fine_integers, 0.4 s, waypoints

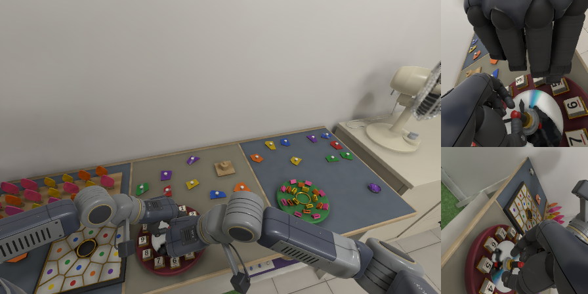R 328 131 884, 36 16 -92, -40 92 0, 14, tips 15 26 124, 16 67 125, 6 43 74, -10 40 66, -21 39 59. L 385 195 839, 4 -5 -100, -62 78 -7, 7, tips 18 -31 106, 18 -63 108, 7 -43 74, -10 -40 66, -22 -39 60. Base. Camera 116 13 1416, 74 10 -67, 14 -99 0
32783,13092,88414,-5604,26910,1164,1411,1493,2601,12426,1552,6699,12522,615,4327,7400,-986,3997,6581,-2101,3902,5928,38488,19488,83926,-10324,29398,-986,741,1759,-3093,10636,1773,-6324,10798,654,-4344,7390,-1000,-4018,6570,-2152,-3892,5954,0,0,0

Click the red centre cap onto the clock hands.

32799,13073,88401,-5604,26909,1164,1393,1511,2628,12428,1543,6577,12514,605,4340,7426,-997,4043,6543,-2128,3891,5870,38504,19479,83714,-10274,29395,-933,254,1760,-3442,10636,1875,-5855,10798,654,-4302,7384,-1005,-4008,6537,-2154,-3969,5874,7,2,-11
